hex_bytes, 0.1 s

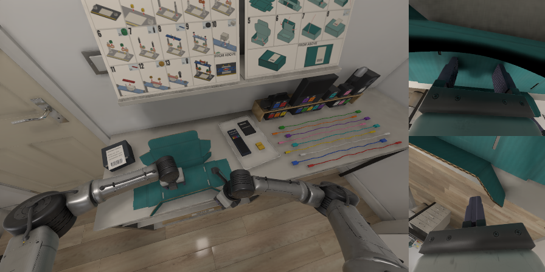R 64 627 117, -35 93 -13, 65 34 68, 0. L -139 655 200, 0 100 0, 97 0 26, 70. Base. Head -14 54. Camera 670, 0 81 59, 100 0 0

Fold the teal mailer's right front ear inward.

7EA81C7FD8508208CDFFF80080080080080080040B800800800800800
